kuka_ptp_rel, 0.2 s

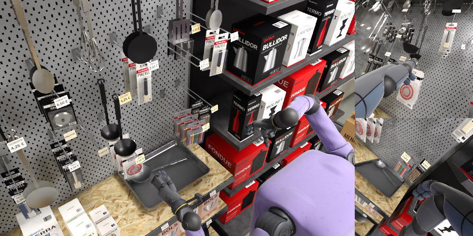R joints 132 1 -65 94 90 -115 93, 347 49 1309, 0 0 -100, 100 0 0, 83, tips 17 -11 104, 26 92 107, 7 92 107. L joints -20 61 59 131 57 -36 82, 442 459 1256, 81 -54 -24, -58 -67 -46, 0, tips 59 -82 68, 26 -79 102, 7 -79 102. Torso joints 335. Camera -182 889 2250, 59 -46 -66, -61 -79 0

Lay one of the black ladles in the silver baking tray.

R: PTP_REL {A1 -0.13, A2 0.05, A3 -0.06, A4 0.17, A5 -0.03, A6 0.06, A7 0.10}
L: PTP_REL {A1 2.77, A2 6.04, A3 3.46, A4 -2.53, A5 2.20, A6 -4.60, A7 7.07}
SET_torso({t1 0.9})
